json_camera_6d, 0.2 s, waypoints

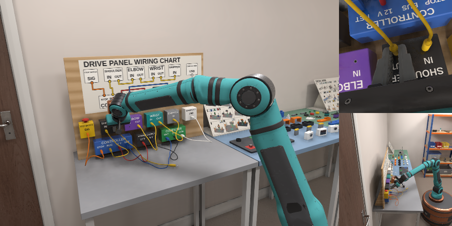R -274 81 1169, -28 52 81, -90 14 -41, 10. Camera 517, -4 -97 -24
{"arm": {"position": [-0.274, 0.081, 1.169], "rotation": [0.325, 0.841, -0.433, -0.903, 0.141, -0.405], "gripper": 0.010}}

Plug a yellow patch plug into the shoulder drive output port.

{"arm": {"position": [-0.280, 0.079, 1.179], "rotation": [0.326, 0.842, -0.431, -0.902, 0.141, -0.408], "gripper": 0.000}}
